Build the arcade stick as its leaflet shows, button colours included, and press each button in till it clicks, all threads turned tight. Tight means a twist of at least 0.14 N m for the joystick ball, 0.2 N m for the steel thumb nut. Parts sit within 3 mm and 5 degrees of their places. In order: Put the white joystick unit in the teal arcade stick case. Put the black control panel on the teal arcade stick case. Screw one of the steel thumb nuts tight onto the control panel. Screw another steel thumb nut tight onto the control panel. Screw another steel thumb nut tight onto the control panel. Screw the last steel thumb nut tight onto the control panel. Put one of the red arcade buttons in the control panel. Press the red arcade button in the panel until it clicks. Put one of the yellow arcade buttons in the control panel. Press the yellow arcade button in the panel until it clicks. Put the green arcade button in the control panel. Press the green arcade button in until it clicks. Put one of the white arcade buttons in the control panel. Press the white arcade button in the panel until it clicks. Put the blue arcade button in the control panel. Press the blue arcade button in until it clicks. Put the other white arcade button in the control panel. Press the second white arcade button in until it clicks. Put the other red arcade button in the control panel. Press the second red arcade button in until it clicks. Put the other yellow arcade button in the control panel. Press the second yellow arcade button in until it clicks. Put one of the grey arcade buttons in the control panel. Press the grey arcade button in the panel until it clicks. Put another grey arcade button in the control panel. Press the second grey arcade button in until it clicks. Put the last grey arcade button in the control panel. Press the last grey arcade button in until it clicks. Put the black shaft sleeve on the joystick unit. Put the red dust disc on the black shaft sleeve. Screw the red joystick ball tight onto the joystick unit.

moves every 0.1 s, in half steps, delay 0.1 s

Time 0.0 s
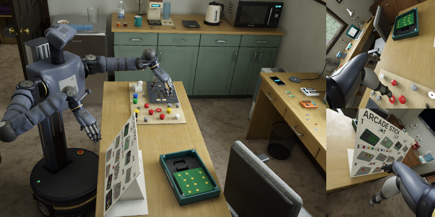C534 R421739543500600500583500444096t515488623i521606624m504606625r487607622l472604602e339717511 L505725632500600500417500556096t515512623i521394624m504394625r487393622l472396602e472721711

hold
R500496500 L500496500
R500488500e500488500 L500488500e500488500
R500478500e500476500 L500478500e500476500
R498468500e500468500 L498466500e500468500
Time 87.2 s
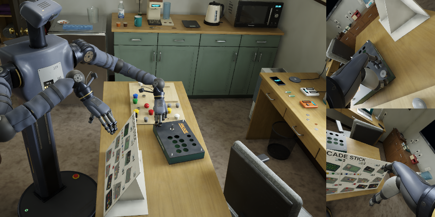C534 R445694503500600500592500462096t515488623i521606624m504606625r487607622l472604602e367669457 L503763608500600500478500598042t516481625i523425625m506422625r490459562l479460556e437711678

L498500502500424500500
L498500500500416500500m500501500l500500502e450540493
L500500498500414500500r500500502l500500501
L502498498500414500500r500500502
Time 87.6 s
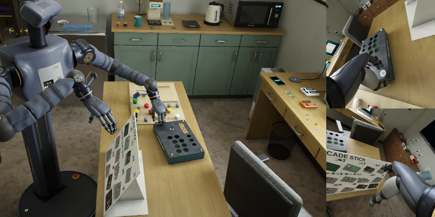C534 R445694503500600500592500462096t515488623i521606624m504606625r487607622l472604602e367669457 L503764608499600500434500575041t515481624i523425625m506425625r490459563l478460558e428715679

L502498498500418498500l501500501
L500500500502432500500r500500502
L500500500502450500500r500501501l501501501
L500504500502472500500
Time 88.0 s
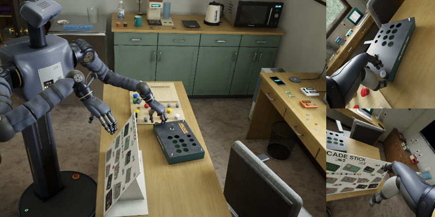C534 R445694503500600500592500462096t515488623i521606624m504606625r487607622l472604602e367669457 L503763608500600499404500527040t515481624i523425625m506425625r490459565l479460559e421728669

L500508502
hold
hold
L498500500
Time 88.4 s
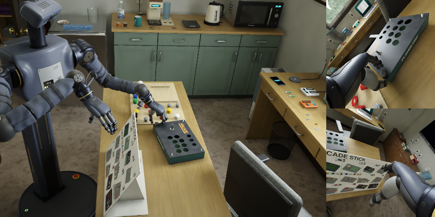C534 R445694503500600500592500462096t515488623i521606624m504606625r487607622l472604602e367669457 L503764609500600500401500514040t515481624i523425625m506425625r490460566l479461560e420731665

hold
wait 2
L500502500
hold
hold
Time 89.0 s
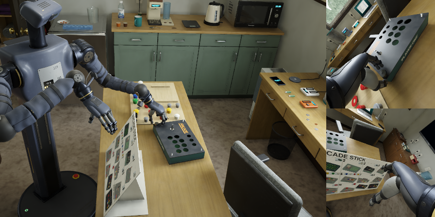C534 R445694503500600500592500462096t515488623i521606624m504606625r487607622l472604602e367669457 L503765609500600500401500515040t515481624i523425625m506425625r490460566l479461560e420731665

hold
L502500500500502500500t500496500i500505500m500505500
L502500500500504500500
L502500500500506500500t500496500i500505500m500505500
L500500500500506500500t499496500i500505500m500505500
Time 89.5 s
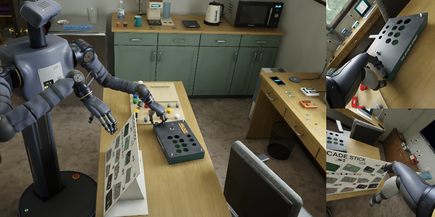C534 R445694503500600500592500462096t515488623i521606624m504606625r487607622l472604602e367669457 L503765608500600500401500516035t516478624i523429625m506429625r490460566l479461560e420731666

L500498500500506500500t499496500i500505500m500505500
L500498500500506500500i500505500m500505500
L500500500498506500500t500496500i500505500m500505500
L500500500498506500500t500496500i500505500m500505500
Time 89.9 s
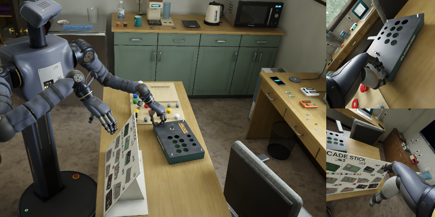C534 R445694503500600500592500462096t515488623i521606624m504606625r487607622l472604602e367669457 L503765608500600500402500521025t515474624i523435625m506435625r490460566l479461560e420730667

L500500500500506500500t500496500i500505500m500505500
L500500500500510500500t500501500i500506500m500505500
L500500500500522500500i500501500m500505500
L500500500500532500500t501493499i500504499m500503499
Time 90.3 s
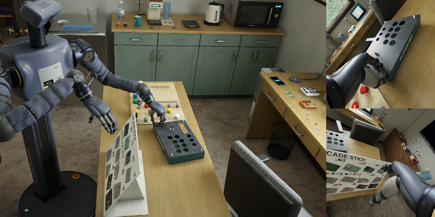C534 R445694503500600500592500462096t515488623i521606624m504606625r487607622l472604602e367669457 L503765608500600499403500526019t515473625i524439626m506440626r490460566l479461560e421729669

L498500500500538500500t502479494i499510496m500507496r500499498l500500498
L498500500500538500500t503468488i497516493m499512492r500500497
L498500500500538500500t503466486i497519492m499514492l501500497
L500498498500540500500i496521492r500500497
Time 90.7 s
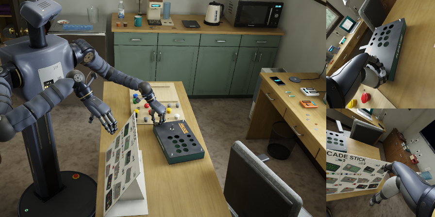C534 R445694503500600500592500462096t515488623i521606624m504606625r487607622l472604602e367669457 L503765609500600500413500550015t516471624i524438626m506443625r490460564l479461558e424722675

L500498498500540500500r500500497l501499497
L500498498498538500500t499468486r500500497
L498498498498538500500r500500497l500500498
L498498498500538500500t496468487i497522491m500511494r500500497l500500498e524476507
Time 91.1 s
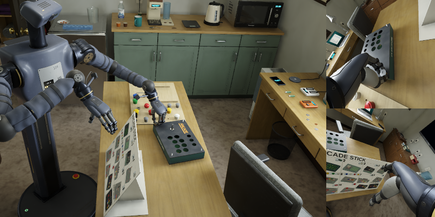C534 R445694503500600500592500462096t515488623i521606624m504606625r487607622l472604602e367669457 L504765609500600500431500572013t521470624i524438626m506445624r490460561l479460555e429714680

L498498496500540500500
L498498496500540500500t492469487r500499498l500499498
L496498496500540500500
L496498496500540500500
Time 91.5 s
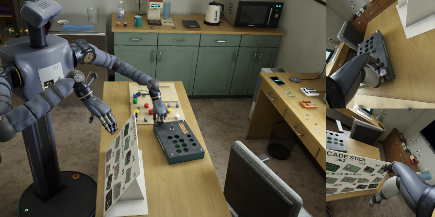C534 R445694503500600500592500462096t515488623i521606624m504606625r487607622l472604602e367669457 L504765609500600500453500588012t523469624i528439626m506445624r491460558l479460553e434709681

L496498498500540500500t490469486r499499499l500499499
L494498498500538500500
L494496498500526502500t489469486m500509495r499499499l500499499
Lt501471488i492522491m499506497r500499499l500499499
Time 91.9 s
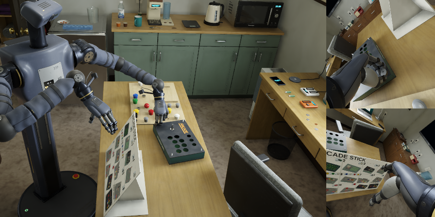C534 R445694503500600500592500462096t515488623i521606624m504606625r487607622l472604602e367669457 L504765608501600500479500598010t513468623i528438626m506448623r490459557l479459552e439708679

Lt512475490i492523491m499509496
L490498503i493520492r500499499
Lt512480491
R498498504 L491502509t509495498i497509496m499505496r500500501l500501501
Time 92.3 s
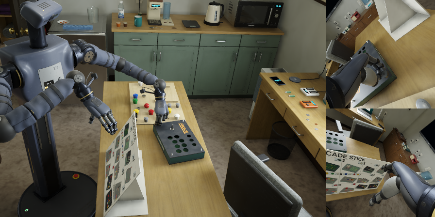C534 R445694503500600500592500461096t515488623i521606624m504606625r487607622l472604602e367669457 L504764607500600499483501599000t508451618i525443626m507447624r490458556l478458551e440708678

Lt506515505i501494499m500491500r500502506l501501503
R498498504 Lt504530507i501484500m499480501l501503506
L492500507t504534507i501484500m499483502l501502507
L490500505t507536505i500486500m499486501r500500502
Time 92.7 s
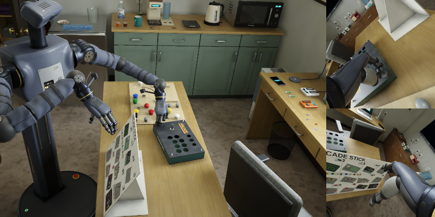C534 R445694503500600500592500462096t515488623i521606624m504606625r487607622l472604602e367669457 L505764608500600499483501599002t508454619i523437625m508439624r490459560l479460554e440707678

L496500506t509523501i500495500r500500502
R500500498 L497494520t504504500i500499500r500500502l500500502
L490492537500496500500t501495500r500500502l500500501
L487492541500482500500r500500502
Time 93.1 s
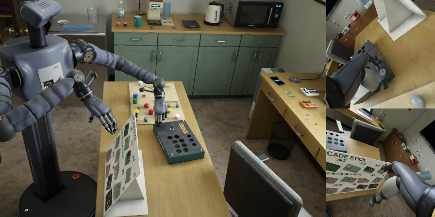C534 R445694503500600500592500462096t515488623i521606624m504606625r487607622l472604602e367669457 L503763610499600500483500599050t517490624i524424625m507425625r490460563l479461559e438707680

L488496539502468500500r500500502
L487500541502462500500i499505500
L489502547502460500500i498510499m500512498
R500498506 L487504555502460502500m499518497
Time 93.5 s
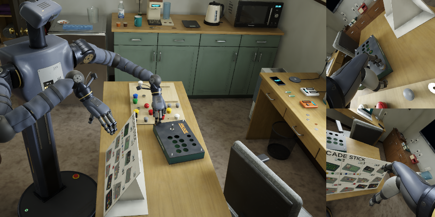C534 R445694502500600500592500461096t515488623i521606624m504606625r487607622l472604602e367669457 L501762617500600499465501594051t516482624i524422626m507411627r490460566l479461560e430705685

L485502553500460500500m500505499
L487500549500460500500i500499500m500499500
R500502494 L487502547502460500500
L487502551502460500500
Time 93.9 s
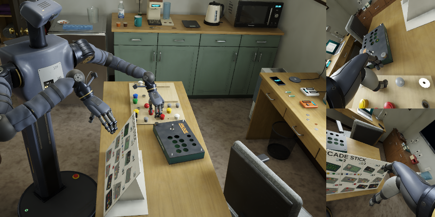C534 R445694504500600500592500462096t515488623i521606624m504606625r487607622l472604602e367669457 L498762629500600499439500579041t515482624i523426625m506427625r490460566l479461560e417707689

R500500500 L485502555500460500500
L484502557500460500500
L484502557500462500500
L485502555500462500500
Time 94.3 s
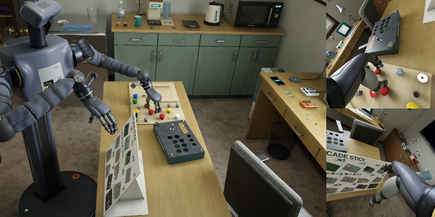C534 R445694503500600500592500462096t515488623i521606624m504606625r487607622l472604602e367669457 L495763640500600499419500558042t515482624i523425625m506425625r490460566l479461560e405710690

L485502553502460500500
L485502553502460500500
L485502555502462500500
L485502555500462500500
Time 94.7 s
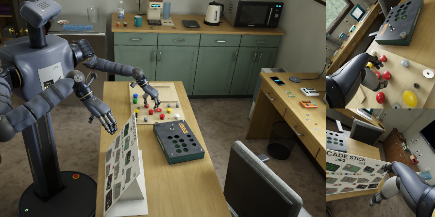C534 R445694503500600500592500462096t515488623i521606624m504606625r487607622l472604602e367669457 L492763652500600500405500532042t515482624i523425625m506425625r490460566l479461560e394713687

L485502555500460500500
L485502555500460500500
L487502555500462500500
L487502555502462502500
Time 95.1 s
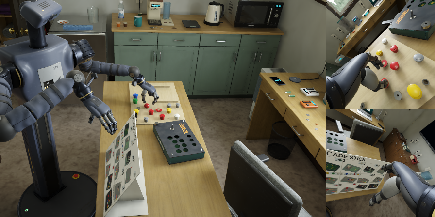C534 R445694503500600500592500462096t515488623i521606624m504606625r487607622l472604602e367669457 L489764664500600499400500504042t515482624i523425625m506425625r490460566l479461560e386717683

L485502555502460502500
L485500555500460500500
L485502555500460500500
L485502555502462500500
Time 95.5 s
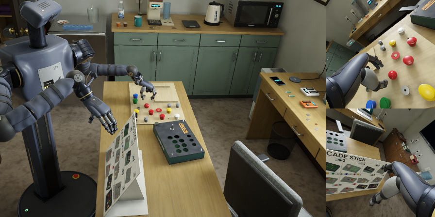C534 R445694503500600500592500462096t515488623i521606624m504606625r487607622l472604602e367669457 L486764676500600499403500475042t515482624i523425625m506425625r490460566l479461560e382721679

L487502553502462500500
L487504549500460500500
L489502545500460500500
L487504541502460500500
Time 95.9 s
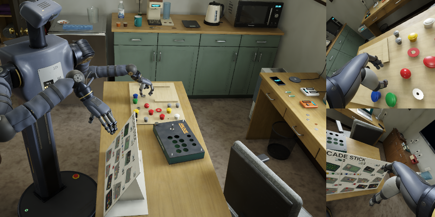C534 R445694503500600500592500462096t515488623i521606624m504606625r487607622l472604602e367669457 L483764687500600499414500448042t515482624i523425625m506425625r490460566l479461560e381725674

L490504539502462500500
L490504537500464500500
L490506535500468502500
L490512537502480502500
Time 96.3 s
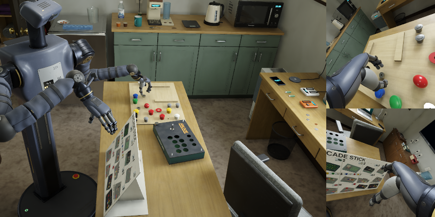C534 R445694503500600500592500462096t515488623i521606624m504606625r487607622l472604602e367669457 L481765696501600499432500426042t515482624i523425625m506425625r490460566l479461560e384729670

L492516536502494500500
L493512524
hold
hold
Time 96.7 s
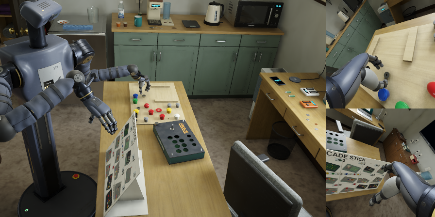C534 R445694503500600500592500462096t515488623i521606624m504606625r487607622l472604602e367669457 L479768702500600500439500421042t515482624i523425625m506425625r490460566l479461560e384730670

hold
hold
L500518500t500496500i500504500m500503500
L500536500m500504500
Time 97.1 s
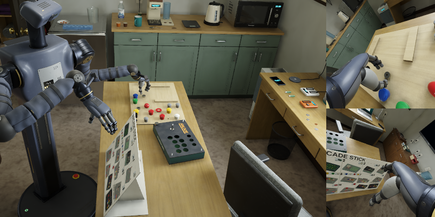C534 R445694503500600500592500462096t515488623i521606624m504606625r487607622l472604602e367669457 L479768702500600500439500421042t515482624i523425625m506425625r490460566l479461560e384730670

L500540500i500504500m500504500e498504494
L500530500t499496500i500504500m500504500
L500518500500500500500i500504500m500504500
R498500500 L500510500t500497500i500504500m500504500
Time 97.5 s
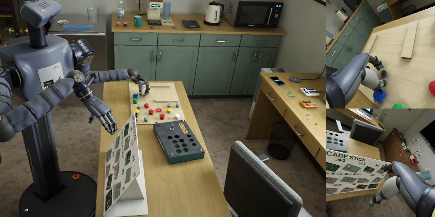C534 R445694503500600500592500462096t515488623i521606624m504606625r487607622l472604602e367669457 L479775703500600500439500421034t515478624i523430625m506429625r490460566l479461560e384731668

Lt500497500i500504500m500504500
L500500500t500497500i500504500m500504500
Lt500497500i500504500m500504500
Lt500496500i500504500m500504500
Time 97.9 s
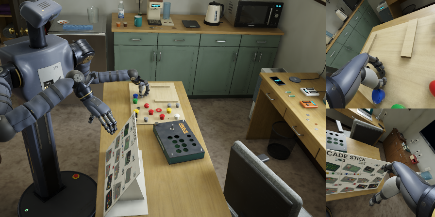C534 R445694503500600500592500462096t515488623i521606624m504606625r487607622l472604602e367669457 L479776703500600500439500421025t515474624i523435625m506434625r490460566l479461560e384731668

Lt500496500i500504500m500504500
Lt500501500i500505500m500504500
Li501500500m500504500
Li500499500m500505500
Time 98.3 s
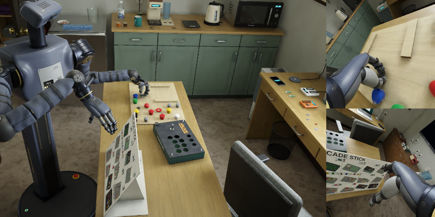C534 R445694503500600500592500462096t515488623i521606624m504606625r487607622l472604602e367669457 L479776703500600500439500421019t515472624i524438626m506439625r490460566l479461560e384731668

Lm500505500
Lt500496499i499503499m500500499
Lt501490498i499506498m500501498r500500498l500500498
Lr500500497l501500497
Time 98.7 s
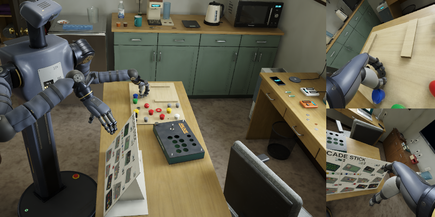C534 R445694503500600500592500462096t515488623i521606624m504606625r487607622l472604602e367669457 L479776703500600500439500421020t515475624i524438626m506442625r490460566l479461560e384731668

L500496500t501490498i500505499m500503499
L504476494t501490498i499506499m499504499r500500497l501499497
L511454487t501489497i499507498m499505498r500500497
L526444468500506500500t501488497i499508498m499506498l500500498
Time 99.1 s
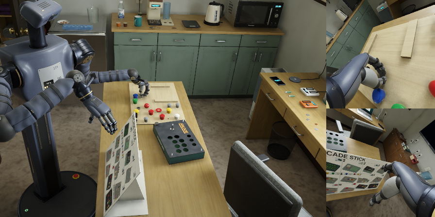C534 R445694503500600500592500462096t515488623i521606624m504606625r487607622l472604602e367669457 L479775702500600500439500421017t515472624i524439626m506441625r490460563l479461557e384731668

L543446447500514500500i499509497r500500497l500500498
L556458429500522500500m500505498l500500498
L563474422500526500500t501487497r500499497l500499498e549496511
L567486418500526502500l500499498
